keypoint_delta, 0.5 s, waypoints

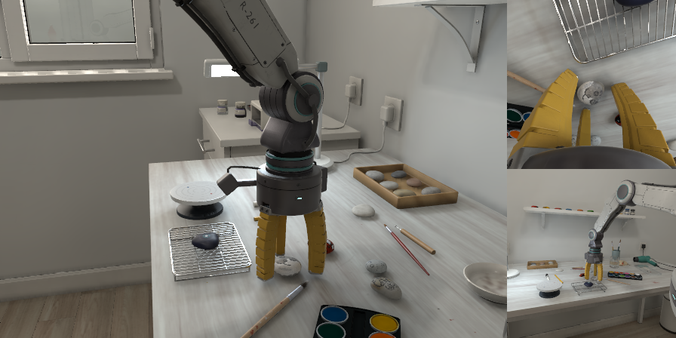R 48 327 556, 0 100 0, -21 0 98, 61. Camera 338, 0 31 95, 100 0 0

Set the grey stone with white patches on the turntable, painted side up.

R500502500493501535508501466
